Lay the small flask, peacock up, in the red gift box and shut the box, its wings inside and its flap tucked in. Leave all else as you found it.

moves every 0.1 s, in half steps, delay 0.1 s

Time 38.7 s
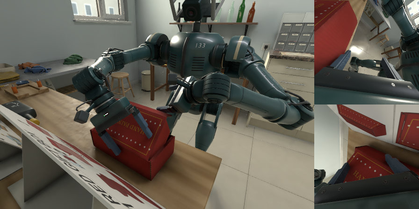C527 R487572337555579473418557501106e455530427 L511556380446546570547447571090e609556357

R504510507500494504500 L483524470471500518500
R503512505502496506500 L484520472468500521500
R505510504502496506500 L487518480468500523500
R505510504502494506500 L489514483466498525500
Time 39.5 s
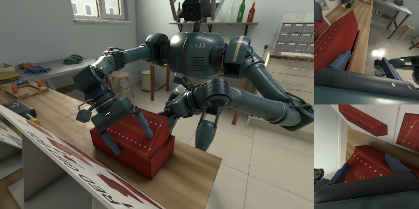C527 R487572337553581475416554498106e455530426 L507566374431555548556497583090e614559359

R503516508501492509500 L495530489466498522500
R504518507502490511500 L496534491466498522500
R505518508501490513500 L498534494468498523500
R505522508501488516500 L501528497469498522500
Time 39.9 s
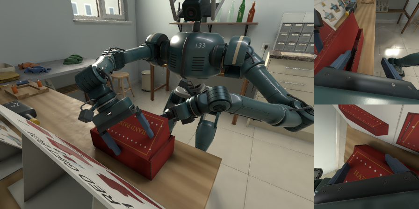C527 R487573338551582476415552495106e456529426 L506573373423553535554526580090e620563363

R505524508504488517500 L503522501470498520500
R504526507504490517500 L505510508478498514500
R504526507504492514500 L510498515491500508500
R503524505505492511500 L517490522498500504500
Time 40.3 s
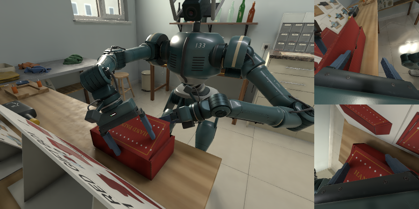C527 R488574339545587479411544490106e457528425 L507578374416548524549548573091e627565367

R500520504506494513500 L525486527500500500504
R500518504507496515500 L539474515
R499518506510498515500 L554462498500500500510
R498518504511498517500 L563458480
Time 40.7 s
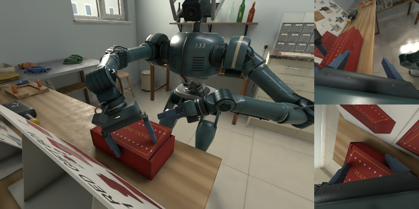C527 R488577339539591484408537487106e460527423 L513574378415547524548550572095e633562369

R498518504511500517500 L566458466500500500506
R499518503 L563460461
R498520501 L556462466
R498520501 L541474476502500499500
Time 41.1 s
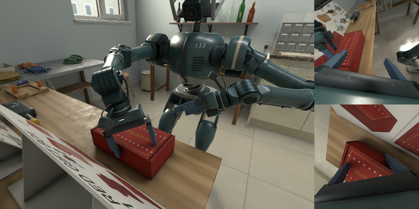C527 R488579340530595489405529488106e465526420 L527565373415547523548551572108e647548373

R498518501 L525484484
R498518501 L511492491
R498518501
hold
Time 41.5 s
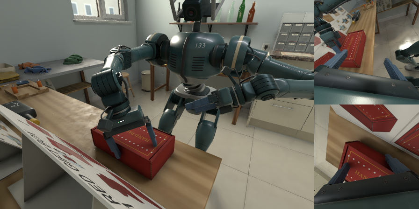C527 R488580340531594489405530489106e465527420 L534560369415547524548550572108e652541376

hold
hold
R497502499
R496482498
R495450496
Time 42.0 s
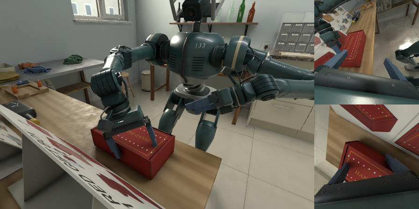C527 R488580340531595490405530489106e465527420 L533560369415547524548550572108e652541376

R496424500
R485418521
R470424546500500500503
R454438568e415460564 L500500500
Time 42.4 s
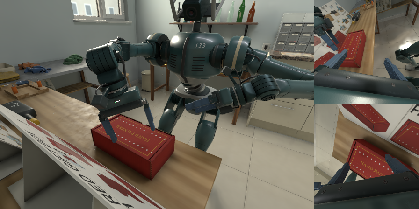C527 R486564343530595490405528489106e463519422 L534560369415547524548550572108e652541376

R446452583
R446458585
R450462578
R464472559
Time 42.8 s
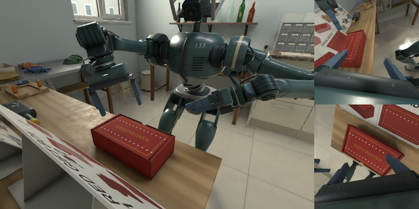C527 R474553360530595489405528489109e445512437 L534560369415547524548550572108e652541376

R476482537
R488492518
hold
hold
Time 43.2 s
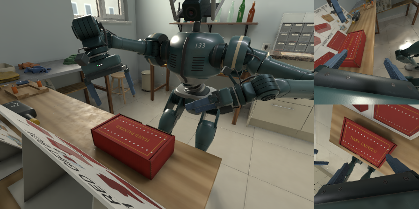C527 R470550367530595490405529489109e439510445 L534560369415547524548550572108e652541376

hold
hold
R500500500
hold
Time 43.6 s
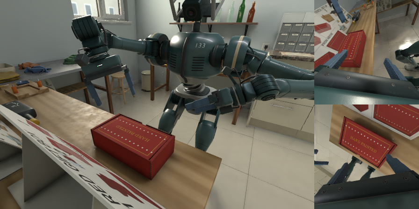C527 R470550367530595490405529489109e439511445 L534560369415547524548550572108e652541376

hold
hold
hold
hold
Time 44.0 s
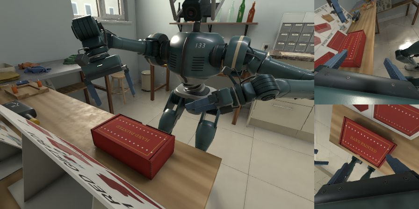C527 R470550367530595490405529489109e439511445 L534560369415547524548550572108e652541376

done
